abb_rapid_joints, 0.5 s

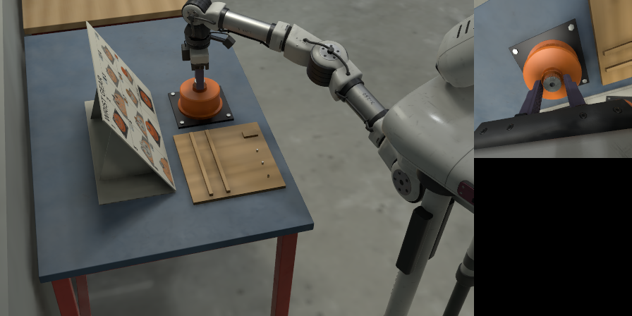R joints 11 105 -95 43 -76 98 154, 908 124 99, 0 0 -100, -85 53 0, 38. Torso joints 552. Base. Camera -317 1001 1208, 56 -47 -68, -63 -78 2
MoveAbsJ [11.3,105.3,-95.1,42.9,-76.1,97.9,153.7], vmax, fine, tool0;
g_MoveTo 38.0;
Set_torso [552.3];
Set_base [0.0,0.0,0.0];

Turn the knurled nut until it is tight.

MoveAbsJ [11.4,104.4,-92.6,42.9,-78.3,98.8,91.3], vmax, fine, tool0;
Set_base [0.0,0.2,0.0];
